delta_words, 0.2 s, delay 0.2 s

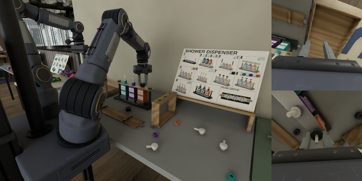R 40 290 918, 0 100 0, 95 0 30, 33. L -364 164 988, 1 100 0, -88 0 48, 38. Base. Camera 444, -1 35 94, 100 2 0

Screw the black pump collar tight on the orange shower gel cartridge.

R left 1 down 1 cw 1 open 13 B500500500
